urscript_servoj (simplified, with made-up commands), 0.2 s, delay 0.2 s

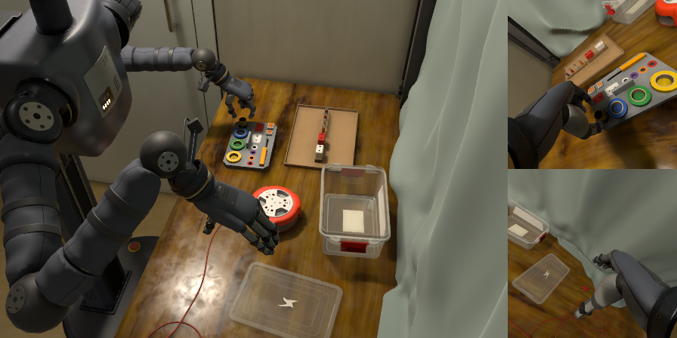R joints 49 61 -23 123 62 -98 40, 490 -312 383, 0 0 -100, 100 0 0, 96, tips 15 -12 123, 21 106 124, 4 106 125, -13 107 122, -28 104 102. L joints -36 26 22 124 34 -55 0, 332 386 61, 3 0 -100, -100 -3 -3, 22, tips 15 -21 124, 15 -73 125, 6 -43 74, -10 -40 66, -22 -38 59. Torso joints 745. Base. Camera 646 -854 1123, -16 68 -72, 98 19 -4
right: servoj([0.8594, 1.0719, -0.4007, 2.1453, 1.0789, -1.7085, 0.6949])
right: rq_move(0)
right: set_thumb([0.015, -0.012, 0.123])
right: set_index([0.021, 0.106, 0.124])
right: set_middle([0.004, 0.106, 0.125])
right: set_ring([-0.013, 0.107, 0.122])
right: set_little([-0.028, 0.104, 0.102])
left: servoj([-0.6334, 0.4549, 0.3911, 2.1693, 0.5955, -0.9599, -0.0050])
left: rq_move(197)
left: set_thumb([0.015, -0.021, 0.124])
left: set_index([0.015, -0.073, 0.125])
left: set_middle([0.006, -0.043, 0.074])
left: set_ring([-0.010, -0.040, 0.066])
left: set_little([-0.022, -0.038, 0.059])
set_torso([0.745])
set_base([0.000, 0.000, 0.0000])

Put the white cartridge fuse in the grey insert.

right: servoj([0.8592, 1.0706, -0.4021, 2.1429, 1.0772, -1.7074, 0.6935])
left: servoj([-0.4511, 0.4264, 0.3515, 2.1374, 0.4610, -1.0947, 0.1139])
left: rq_move(222)
left: set_thumb([0.015, -0.027, 0.124])
left: set_index([0.015, -0.065, 0.126])
left: set_little([-0.021, -0.039, 0.060])
set_base([0.000, 0.000, 0.0005])
